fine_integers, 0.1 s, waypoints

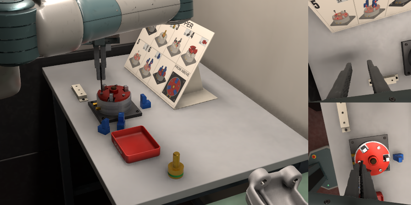R 476 157 144, 0 -1 -100, 88 -48 0, 4. L 629 379 147, 0 0 -100, -27 -96 0, 39. Base. Camera -148 -961 735, 53 70 -48, 80 -60 1
47626,15711,14358,26953,16065,-67,441,62901,37929,14711,31093,-4231,-9,3928,0,0,0

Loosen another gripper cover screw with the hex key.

47620,15728,14372,31065,4479,-105,0,62910,37850,14758,30978,-4204,-30,3928,1,-1,-1
